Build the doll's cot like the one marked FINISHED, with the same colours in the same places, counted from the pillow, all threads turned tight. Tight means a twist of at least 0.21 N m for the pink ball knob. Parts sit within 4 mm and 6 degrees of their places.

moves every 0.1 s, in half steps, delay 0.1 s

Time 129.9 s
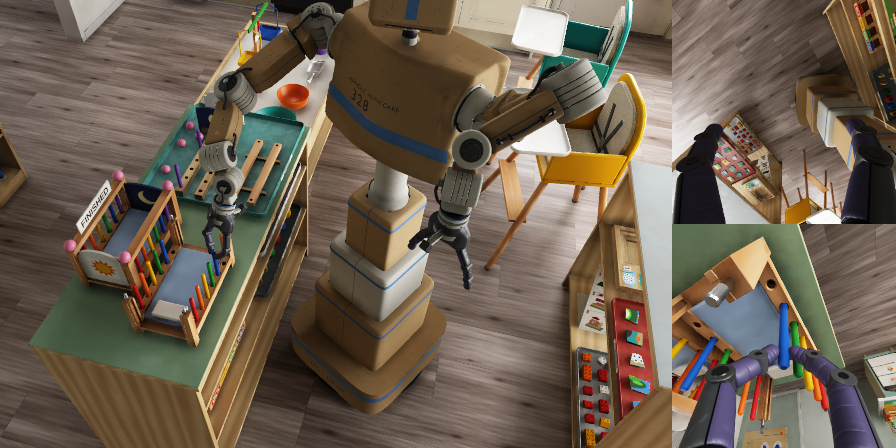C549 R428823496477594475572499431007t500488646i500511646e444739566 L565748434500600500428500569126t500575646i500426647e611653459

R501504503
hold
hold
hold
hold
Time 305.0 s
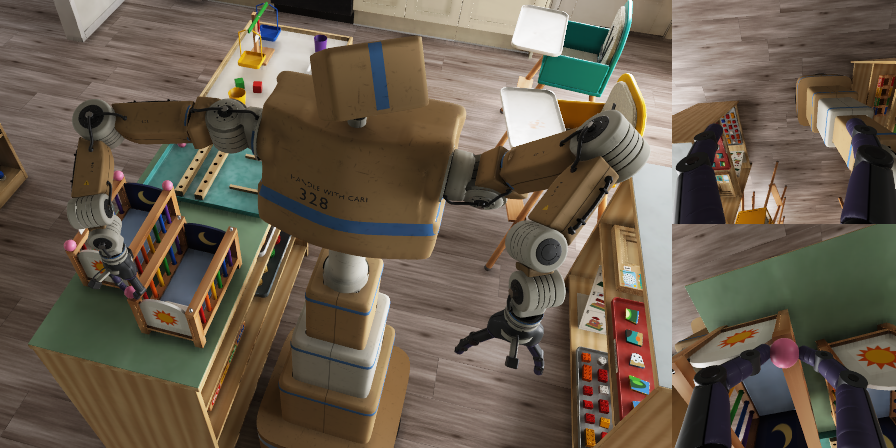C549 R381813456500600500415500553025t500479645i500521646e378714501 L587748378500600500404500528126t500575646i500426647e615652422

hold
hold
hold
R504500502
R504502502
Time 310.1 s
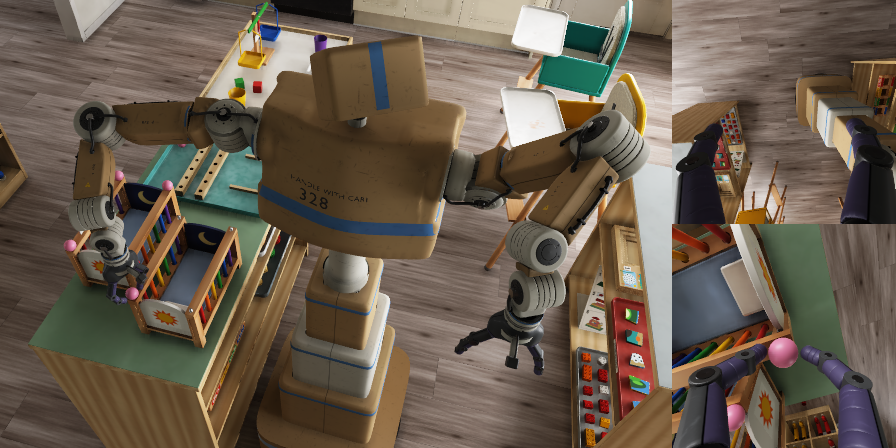C549 R381814456500600500449500414035t500474646i500526647e378716502 L587748378500600500404500528126t500575646i500426647e615652422

R502496501500370500500t500499500e498494495
R502496501500372500500
R502496501500372500500
R503498504500372500500
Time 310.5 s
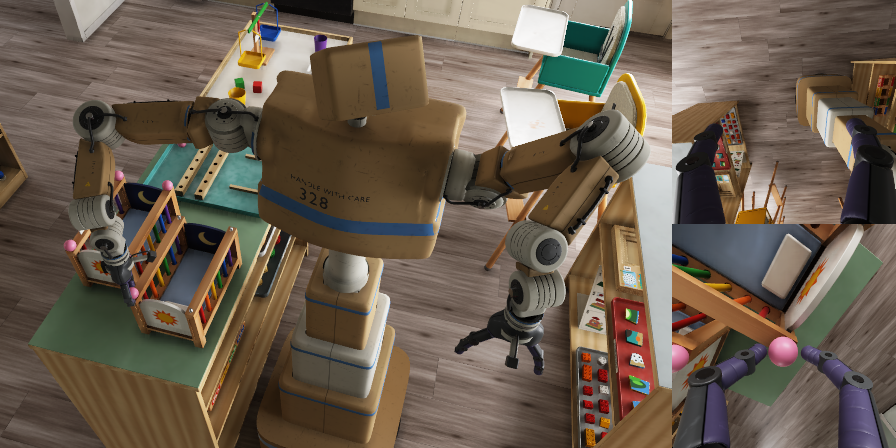C549 R381814456500600500535500406036t500473646i500526647e378715501 L587748378500600500404500528126t500575646i500426647e615652422

R504498502500374500500
R502496501500376500500
R502496501500374500500
R503498504500374500500
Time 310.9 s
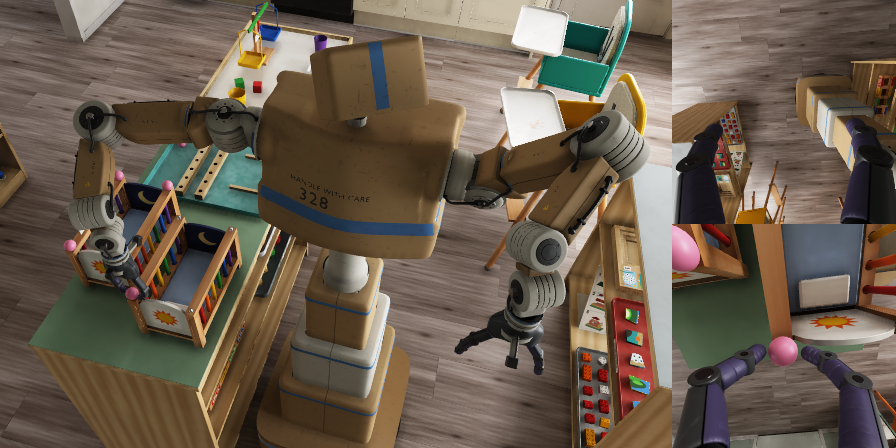C549 R382814456500600500595500470036t500473646i500526647e378715502 L587748378500600500404500528126t500575646i500426647e615652422

R503498504499372502500
R502496501499374502500
R502496501500374500500e497494492
R502498501500374500500
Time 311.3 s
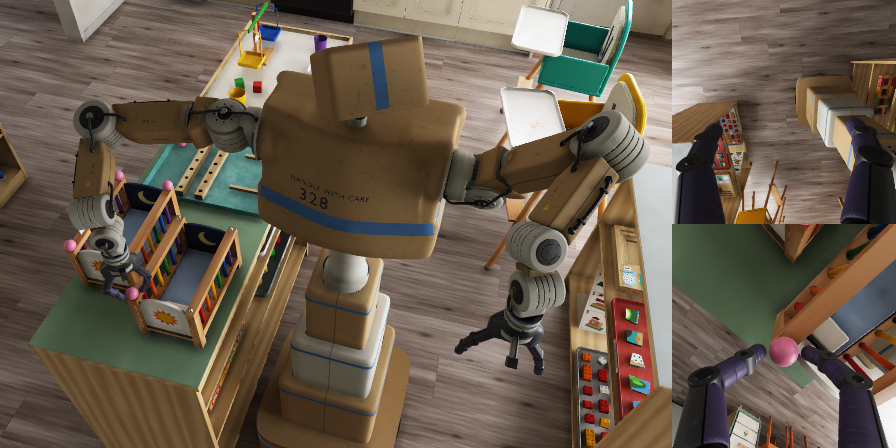C549 R381814457500600500583500556036t500473646i500526647e378715502 L587748378500600500404500528126t500575646i500426647e615652422

R502496501499372502500
R503498504499372502500
R503496504500374500500t500504500i500495500
R502496501500374500500
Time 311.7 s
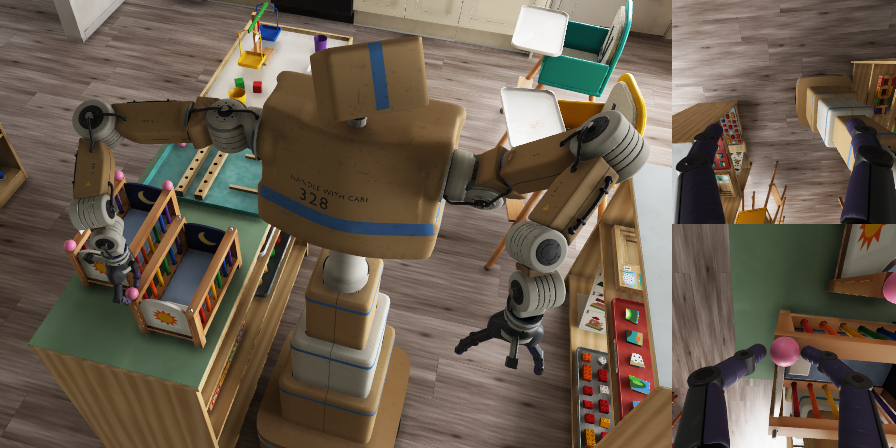C549 R381814456500600500509500600036t500473646i500526647e378714501 L587748378500600500404500528126t500575646i500426647e615652422

R502496501500396500500t500504500i500495500
R502498501500442500500t500504500i500496500
R502498501500500500500t500504499i500491498
R502498501500562500500t500513496i500479492
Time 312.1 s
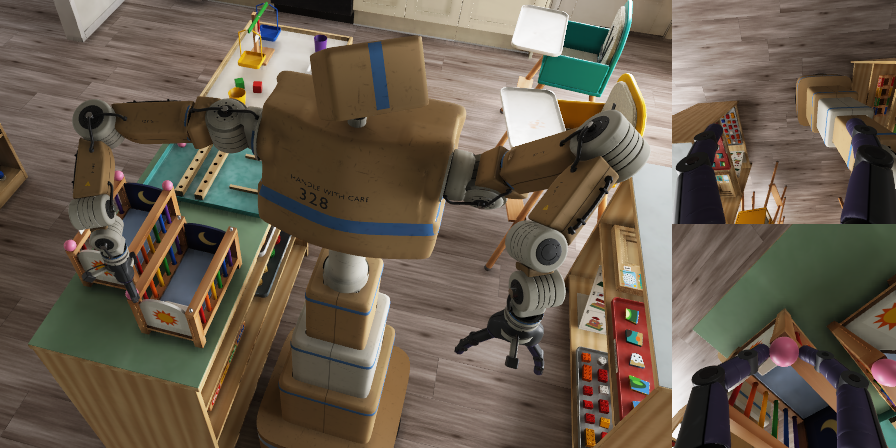C549 R381814457500600500444500583029t500477646i500523647e378714501 L587748378500600500404500528126t500575646i500426647e615652422

R502498501499604502500t500519492i500470486
R504498502499622502500t500516493i500473488
R504496502500624500500t500516494i500474489
R504496502500626500500t500515495i500475490
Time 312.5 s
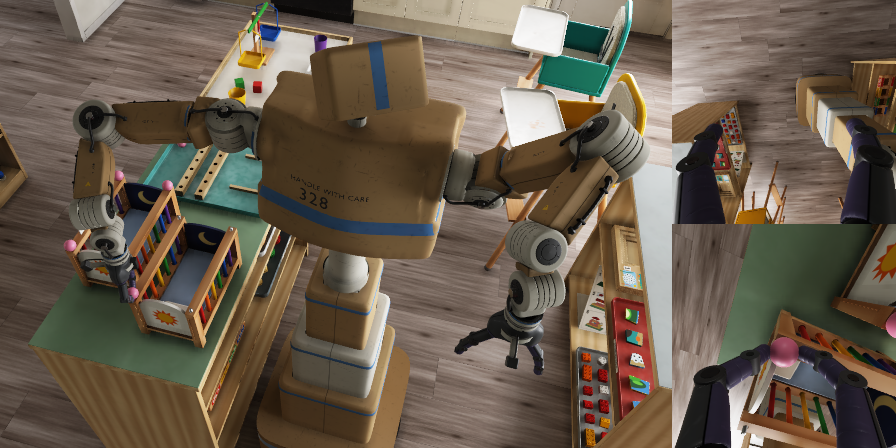C549 R381814457500600500501500600025t500479645i500521646e378715502 L587748378500600500404500528126t500575646i500426647e615652422

R504498502500628500500e498498495
R504498500500626500500i500476491
R503498499500626500500t500515495i500477491
R502498501500626500500t500514495i500478491
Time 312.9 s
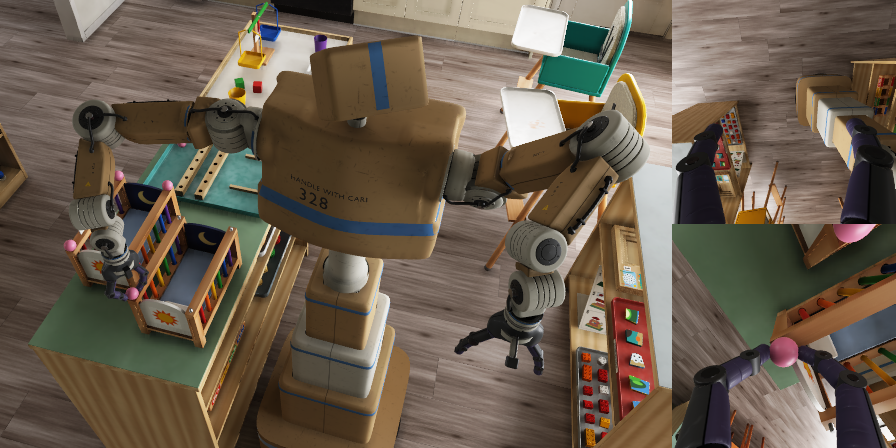C549 R381814457500600500578500562025t500479645i500520646e378715501 L587748378500600500404500528126t500575646i500426647e615652422

R502498501500624500500i500479492
R503498499500628500500t500513495
R503498499500626500500t500513496
R502498501497628501500i500480493
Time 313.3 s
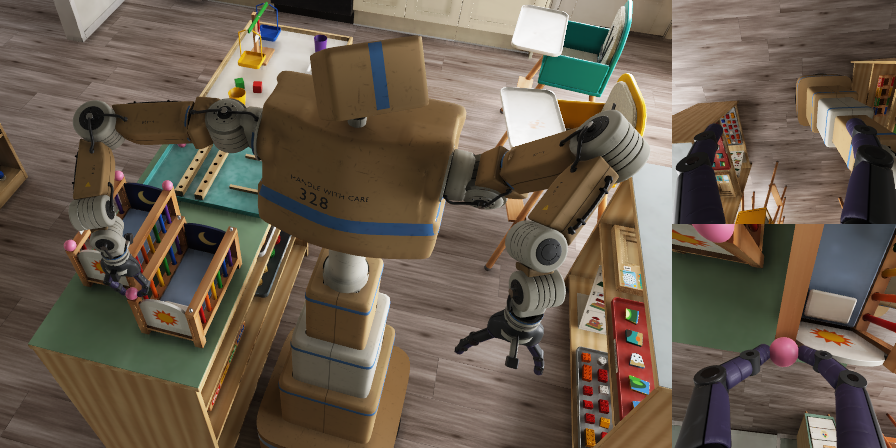C549 R381814457500600501598500478025t500479645i500520646e378715501 L587748378500600500404500528126t500575646i500426647e615652422

R502498501497630501500
R502498501500626500500e498496495
R502498501500626500500t500512496i500481493
R502498501500626500500i500482493
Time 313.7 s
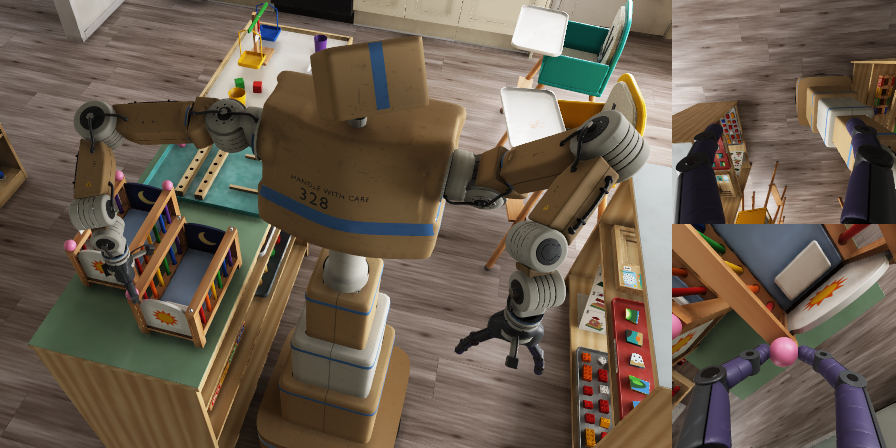C549 R382814457500600500543500410025t500479646i500520646e378715501 L587748378500600500404500528126t500575646i500426647e615652422

R502498501498628499500t500511496i500483494
R502498501498626499500i500484494
R502498501500624500500
R502498501500622500500
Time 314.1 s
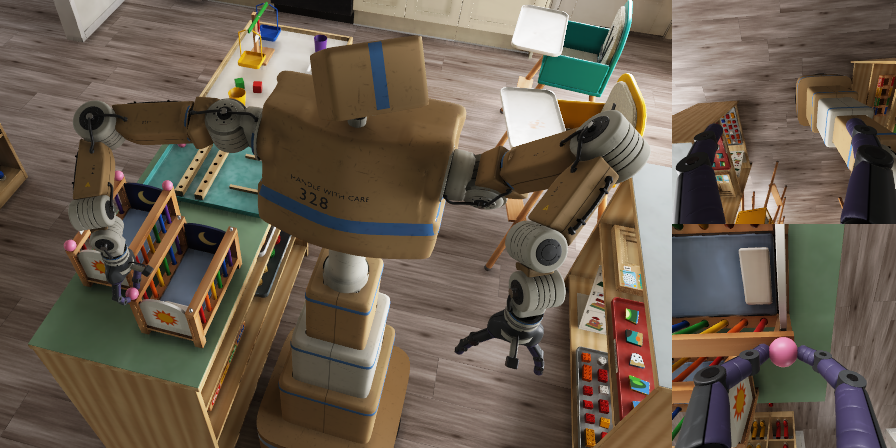C549 R381814456500600500457500410025t500478646i500520646e378715501 L587748378500600500404500528126t500575646i500426647e615652422

R504498502499602502500t500506498i500491497
R504498502499564502500t500501500i500499500
R504498502500528500500t500498500i500502500
R502498501t500495500i500503500
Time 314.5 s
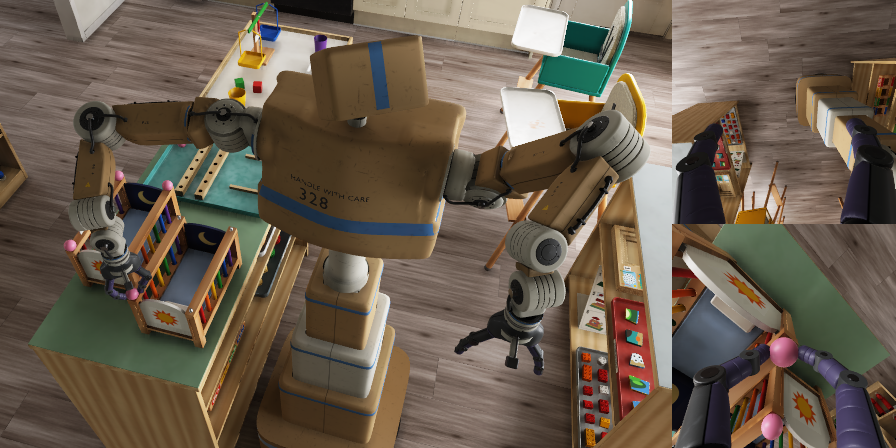C549 R381814456500600500410500457027t500478646i500521647e378716501 L587748378500600500404500528126t500575646i500426647e615652422

hold
Ri500502500
Ri500502500
R501496503499478502500
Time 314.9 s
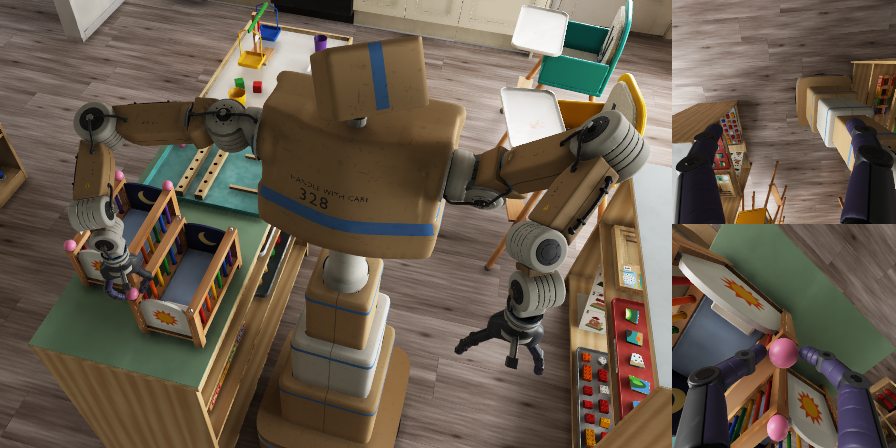C549 R381814456500600500408500460034t500474646i500524647e378716501 L587748378500600500404500528126t500575646i500426647e615652422

R501496503499432502500
R502496501500394500500
R504496502500378500500
R504496502500374500500e498494495
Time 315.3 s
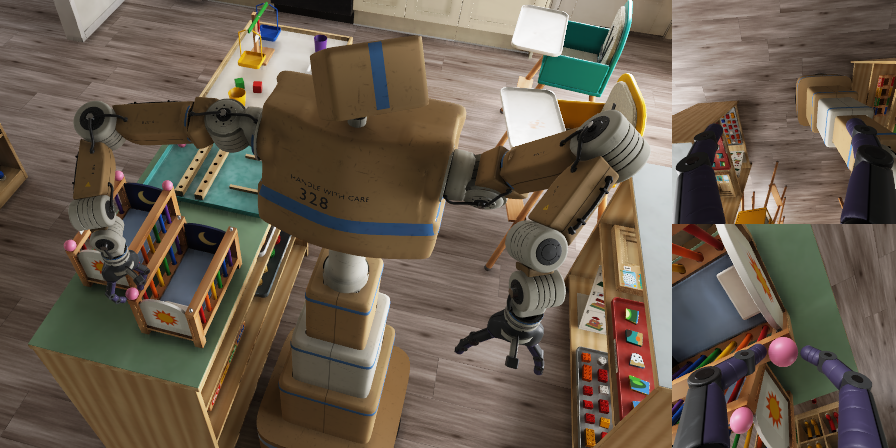C549 R381814456500600500440500420036t500473646i500526647e378716502 L587748378500600500404500528126t500575646i500426647e615652422

R503498504500372500500
R502496501500374500500
R503498504502372501500
R502496501500372500500
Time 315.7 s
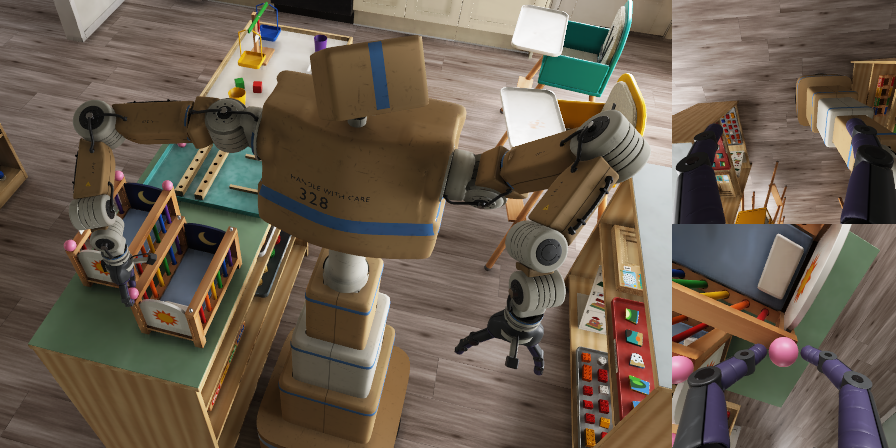C549 R381814456500600500525500403036t500473646i500526647e378715502 L587748378500600500404500528126t500575646i500426647e615652422

R502498501500372500500
R501498503500374500500
R504496502502374501500
R504496502500372500500
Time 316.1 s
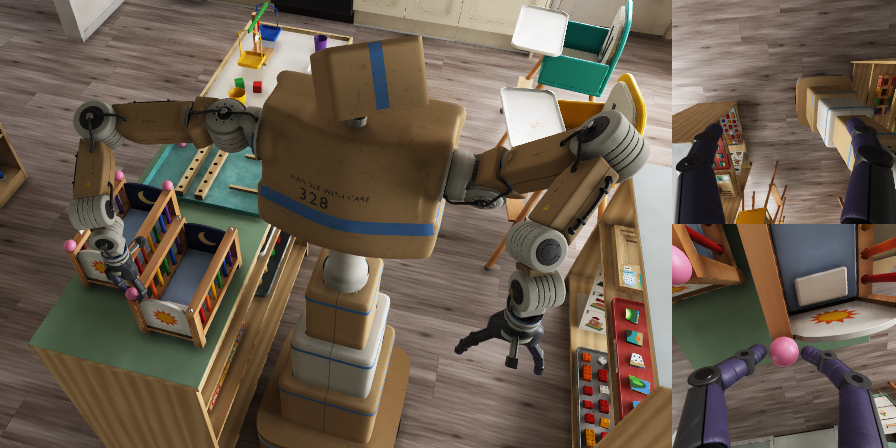C549 R381814457500600500591500459036t500473646i500526647e378715502 L587748378500600500404500528126t500575646i500426647e615652422

R504496502500372500500
R501498503499372502500
R501498503499372502500e497494492
R501498503500370500500
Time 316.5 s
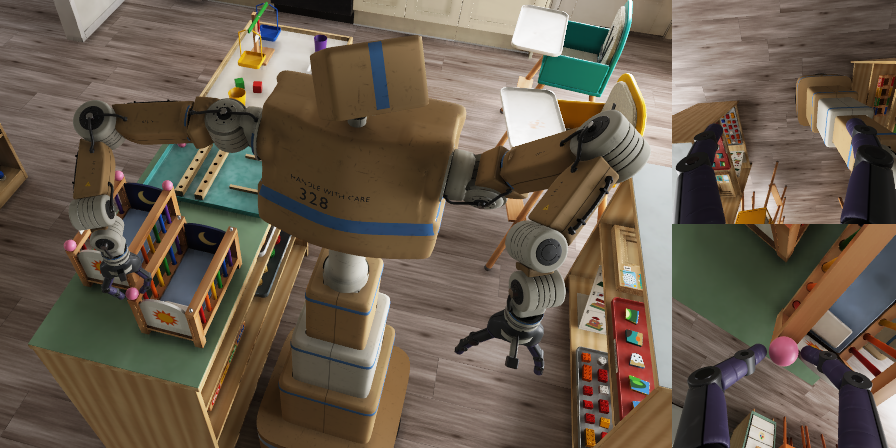C549 R381814457500600500589500546036t500473646i500526647e378715502 L587748378500600500404500528126t500575646i500426647e615652422

R503494499500374500500
R504496502500374500500
R504496502500374500500
R501498503500372500500t500504501i500495500
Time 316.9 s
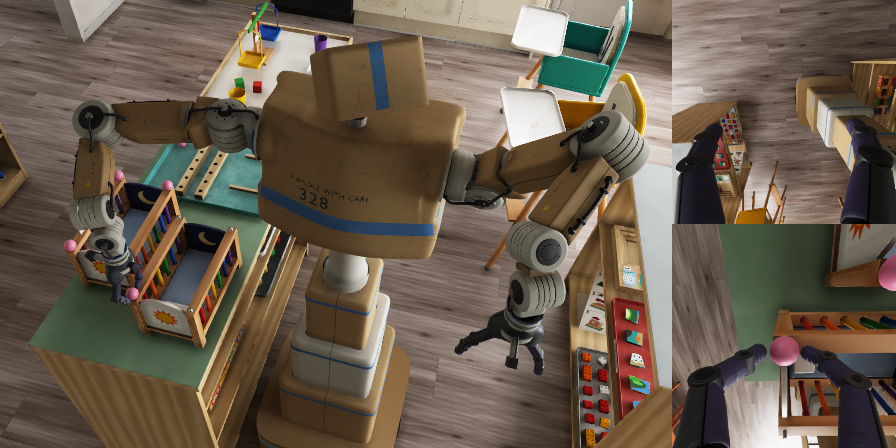C549 R382814456500600500520500598036t500473646i500526647e378714501 L587748378500600500404500528126t500575646i500426647e615652422

R501498503499374502500
R502498501499398502500t500504500i500495500
R502496501500444500500t500503499i500496499
R502496501500504500500t500509497i500487496
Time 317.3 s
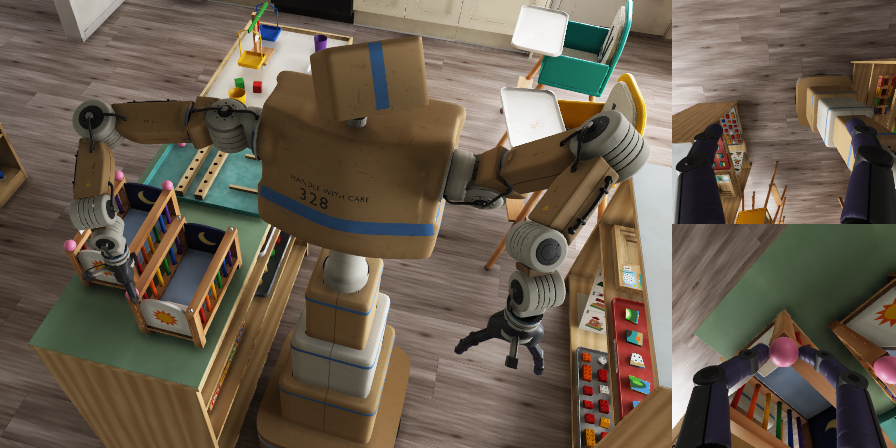C549 R381814457500600500444500583029t500477646i500522647e378714501 L587748378500600500404500528126t500575646i500426647e615652422

R502496501500562500500t500514495i500479492
R504496502500604500500t500516494i500476490
R504498502500622500500
R504498502500626500500t500514495i500478491
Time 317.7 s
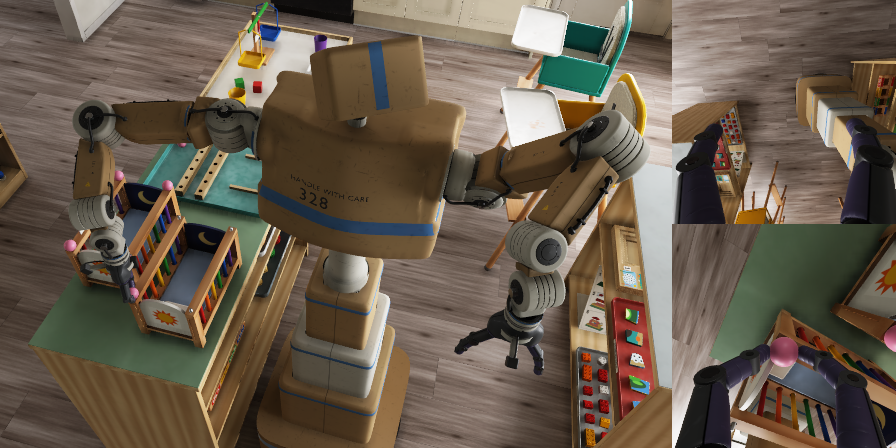C549 R381814457500600500489500599025t500479645i500521646e378715501 L587748378500600500404500528126t500575646i500426647e615652422

R504496502500626500500
R504496502500628500500
R504498502500628500500e498498495
R504498502500628500500
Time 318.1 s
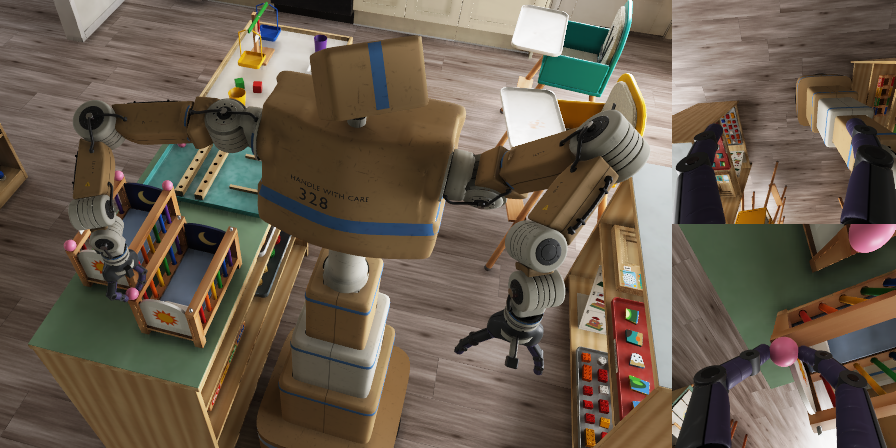C549 R381814457500600500570500572025t500479645i500520646e378715502 L587748378500600500404500528126t500575646i500426647e615652422

R504496502500628500500
R502498501500626500500
R502498501500626500500
R502498501500626500500
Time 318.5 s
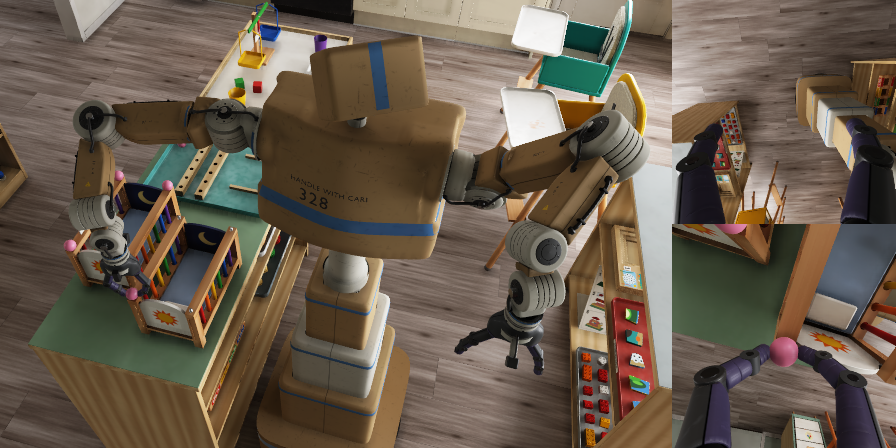C549 R381814457500600500599500489025t500479645i500520646e378715502 L587748378500600500404500528126t500575646i500426647e615652422

R502498501500626500500
R502498501500626500500t500513496i500479492
R502498501500628500500
R502498501500628500500e498496495
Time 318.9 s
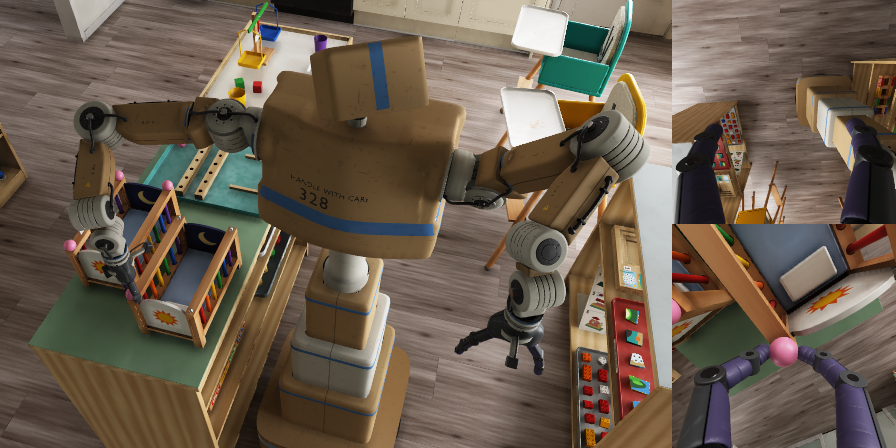C549 R381814457500600500554500416025t500479646i500520646e378715502 L587748378500600500404500528126t500575646i500426647e615652422

R502498501500628500500
R502498501499628502500
R503498504499628502500i500481493
R503498504498624499500
